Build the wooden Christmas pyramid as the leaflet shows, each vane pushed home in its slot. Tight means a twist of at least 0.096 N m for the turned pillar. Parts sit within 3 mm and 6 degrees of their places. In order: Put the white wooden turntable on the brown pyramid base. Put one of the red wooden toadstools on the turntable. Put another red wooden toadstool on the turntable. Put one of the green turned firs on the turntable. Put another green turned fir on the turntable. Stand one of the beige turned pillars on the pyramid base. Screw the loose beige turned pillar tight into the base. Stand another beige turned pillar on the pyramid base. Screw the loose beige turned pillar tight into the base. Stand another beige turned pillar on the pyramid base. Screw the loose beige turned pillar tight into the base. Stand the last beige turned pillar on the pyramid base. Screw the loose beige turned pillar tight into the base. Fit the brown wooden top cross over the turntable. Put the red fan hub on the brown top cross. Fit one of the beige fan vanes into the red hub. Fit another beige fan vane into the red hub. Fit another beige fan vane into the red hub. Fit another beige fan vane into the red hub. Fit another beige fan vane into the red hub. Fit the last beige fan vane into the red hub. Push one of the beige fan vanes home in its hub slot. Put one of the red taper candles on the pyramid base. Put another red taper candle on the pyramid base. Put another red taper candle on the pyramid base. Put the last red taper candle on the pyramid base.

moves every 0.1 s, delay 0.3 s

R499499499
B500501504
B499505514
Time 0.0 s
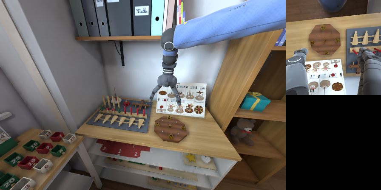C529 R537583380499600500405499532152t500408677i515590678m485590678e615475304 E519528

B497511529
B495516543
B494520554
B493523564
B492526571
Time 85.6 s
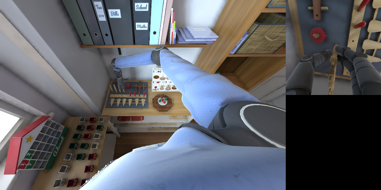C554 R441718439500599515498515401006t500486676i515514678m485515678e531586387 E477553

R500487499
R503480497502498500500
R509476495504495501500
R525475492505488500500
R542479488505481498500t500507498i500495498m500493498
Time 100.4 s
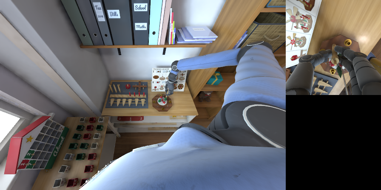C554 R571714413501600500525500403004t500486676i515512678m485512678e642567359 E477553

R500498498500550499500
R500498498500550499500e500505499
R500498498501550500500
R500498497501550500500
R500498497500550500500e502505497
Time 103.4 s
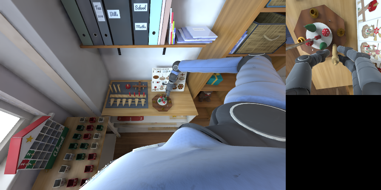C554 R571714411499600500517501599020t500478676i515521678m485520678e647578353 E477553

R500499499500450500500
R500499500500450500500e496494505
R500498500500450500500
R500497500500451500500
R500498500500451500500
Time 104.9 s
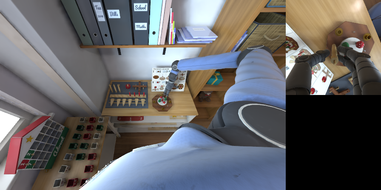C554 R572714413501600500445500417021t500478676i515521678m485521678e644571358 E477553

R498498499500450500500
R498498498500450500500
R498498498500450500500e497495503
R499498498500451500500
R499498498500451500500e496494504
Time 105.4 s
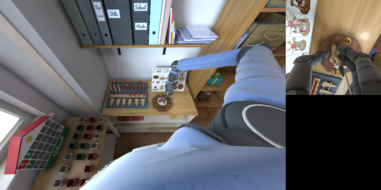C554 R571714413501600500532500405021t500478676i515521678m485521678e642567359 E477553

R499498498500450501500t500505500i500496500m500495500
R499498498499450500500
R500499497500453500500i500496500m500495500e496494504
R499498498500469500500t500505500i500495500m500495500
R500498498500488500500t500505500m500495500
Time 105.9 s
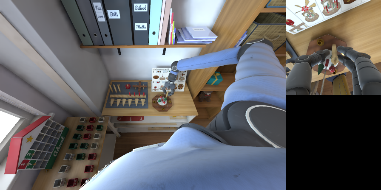C554 R570715413500600501594501467019t500478676i515520678m485520678e641564360 E477553

R500498498500498500500t500499500i500495500m500495500
Rt500498500i500495500m500500499
Rt500504499i500499500m500498499
Rt500509497i500498498m500497498
Rt500510497i500497498m500495499
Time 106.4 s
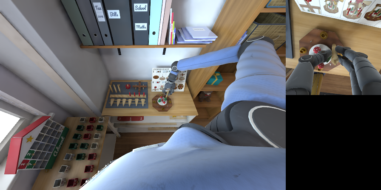C554 R570715412500600501599500513008t500484677i515514678m485514679e641562361 E477553

hold
R500498499500509500500
R500498500500528500500i500495498m500496498
R500498500500543500500
R500498500501549500500t500508497m500495498
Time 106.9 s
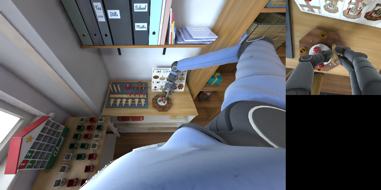C554 R570715412500600501599500512006t500485677i515514678m485512678e641562361 E477553

R500498500501550499500t500509496i500494498e499507500
R500498500500550499500t500510496m500494498
R500498500500549500500
R501498499501550500500i500493497
R501498498501550500500e500506499
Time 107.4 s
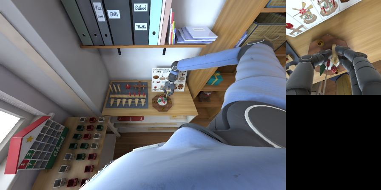C554 R570715413500600501583500444005t500485677i515513678m485512678e642565360 E477553

R501498498500549500500
R500498499500549500500
R500498498500550500500
R500498498500550500500e500506499
R500498498500549499500
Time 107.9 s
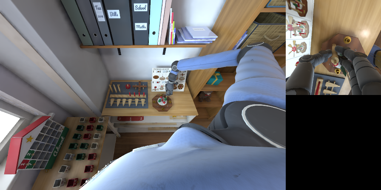C554 R571715413500600500507500400004t500486676i515513678m485511678e643568359 E477553

R500498498500549499500
R499498497501550500500
R499498497501550500500e501505498
R499498497500550500500
R499498497500549500500
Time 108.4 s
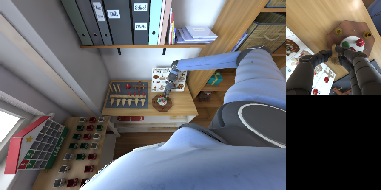C554 R572715413501600499426500433004t500486676i515513677m485511678e644571357 E477553

R499499497500549500500
R499499497500550500500e501505498
R498498497500550500500
R498498497500550500500
R498499497500550500500
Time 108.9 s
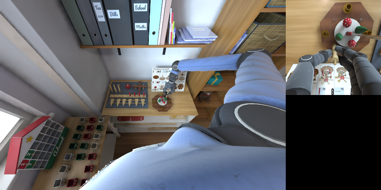C554 R572715412500600499401500517004t500486676i515513677m485511677e645574355 E477553

R498499498501549500500e500504499
R498498498501549500500
R498498498500550500500
R498499498500550500500
R498499499500549500500m500496499e500504499
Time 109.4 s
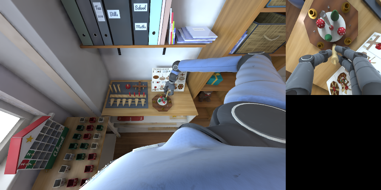C554 R572715412499600499453500588004t500486676i515513677m485511678e646576354 E477553

R498498499500537500500t500504498i500497499m500498499
R499498499500518500500t500499500i500501500m500501500
Rt500498500i500502500m500502500
Rt500497500i500503500m500503500
Rt500496500i500504500m500504500
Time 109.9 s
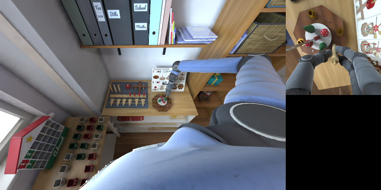C554 R571715412499600500535501594004t500486676i515513677m485511678e647578353 E477553

Rt500497500
Rm500503500
Ri500500501
R500499498500487500500t500498500i500502500m500504500
R500499498500468500500i500502500m500504500
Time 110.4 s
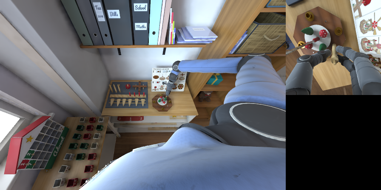C554 R571715412499600500538501592014t500481677i515518678m485515678e647578353 E477553

R500498499500455500500t500498500
R500498500500451500500e497496504
R500498500500450500500i500501500
R501498499500450500500
R501498499500450500500
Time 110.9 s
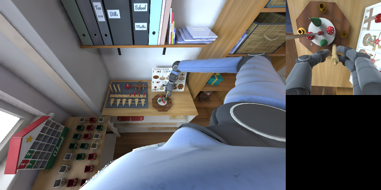C554 R571715411499600499500501600019t500479677i515519678m485520678e647578353 E477553

R501498499500450500500e496494505
R500498500500450500500
R499498501500451500500
R500499499500451500500
R500498500500450500500
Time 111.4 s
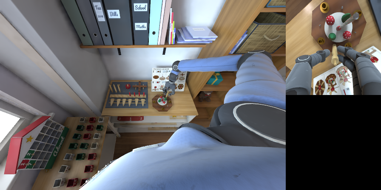C554 R572715412500600499416500554020t500478677i515520678m485520678e646575355 E477553

R500498500500450500500e496494505
R499498500500451500500
R499497500500451500500
R499498499500450500500
R498498500500450500500e496496504
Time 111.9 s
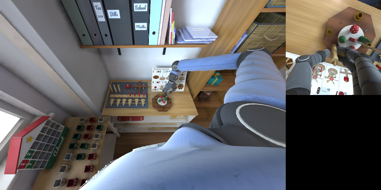C554 R572715412501600499406500467020t500478677i515520678m485520678e645573356 E477553

R498498500500450500500
R498498499500450500500
R498499499500451500500e497494504
R498498499500451500500
R498498499500450500500
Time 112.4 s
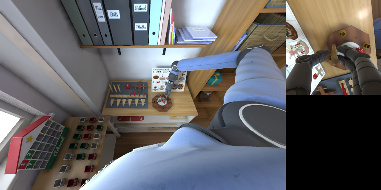C554 R572715413501600500469500405020t500478677i515520678m485520678e643570358 E477553

R499498498500450500500
R499498498500450500500e497496503
R498498498500451500500
R498498497500451500500e496495504
R499499497500450500500t500505500i500496500m500496500
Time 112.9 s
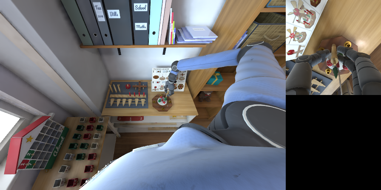C554 R571715413500600501556500417020t500478677i515520678m485520678e642567359 E477553

R500498498500450500500
R500498498499452500500t500505500i500496500m500496500e496494504
R500498498499467500500t500505500i500495500m500496500
R500498498500486500500t500500499m500496500
Rt500499499i500495500m500496500
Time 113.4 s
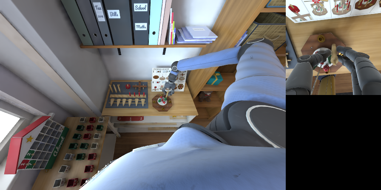C554 R571715412500600501600500493013t500482677i515517678m485517678e641564360 E477553

Ri500499500m500496500
Ri500501500m500495500
Ri500501500m500495500
Rt500501500i500498500m500500499
Rt500505498i500495498m500498498
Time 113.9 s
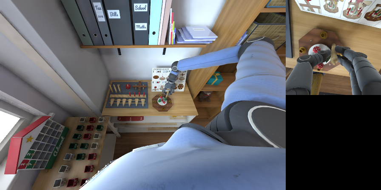C554 R571715412500600501599500513009t500482676i515513678m485513678e641563361 E477553

R499499499500507500500t500507498i500493498m500496498
R499499500500526500500t500510496i500491496m500493497
R499498500500542500500t500513495i500489496m500490496e499506500
R500498500501549500500t500513494i500489495m500489495
R499498501501550500500t500515493i500488495m500489495
R500498500501550500500t500517492i500486494m500488495
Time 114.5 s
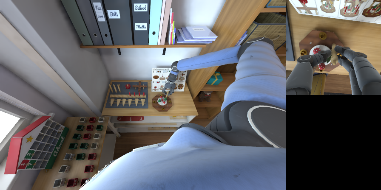C554 R570715412500600500600500497005t500484676i515512678m485511677e641564361 E477553

R500498500500550500500t500517492i500485494m500488495e500507499
R501498500500550500500t500518492i500484493m500488495
R501498500500550500500
R501498500501550499500e500507499
R501498499500550499500
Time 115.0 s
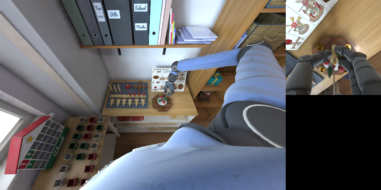C554 R571715413500600501560501420003t500485675i515511677m485508676e642567360 E477553

R501498499500549500500
R501498498501549500500e501506498
R501498498501550499500
R501498498500550499500
R501498497500550500500e501506498
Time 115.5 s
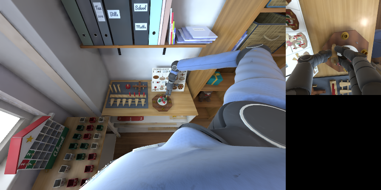C554 R571715413500600500473500404002t500485675i515511677m485508676e643570358 E477553

R500498497501550500500
R500498497501550500500
R500498497500550500500
R500498497500549500500e500505499
R499498497500549499500
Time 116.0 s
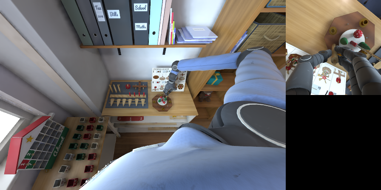C554 R572715413501600500407500462002t500485675i515511677m485508676e644573356 E477553

R499498497500550499500
R499498497500550500500
R498498497501550500500e501504498
R498498497501550500500
R498498497500550500500
